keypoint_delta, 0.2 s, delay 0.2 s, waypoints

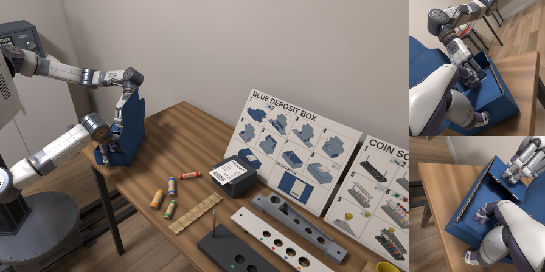R -374 751 899, -1 99 -12, 11 12 99, 61, tips 15 9 124, 24 84 125, 6 85 125, -10 40 66, -21 39 59. L -357 706 1074, -4 95 -31, 12 31 94, 52, tips 15 -14 124, 24 -80 126, 6 -81 125, -10 -40 65, -21 -39 59. Base. Camera 1553, 0 58 81, 100 0 0

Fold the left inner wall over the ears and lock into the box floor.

R501506500497498492498501501t500500500i501501500m501502500r500500500l500499500 L496507466505491551510534587t501489499i500505499m500508499r500499497l500499497 B500500499
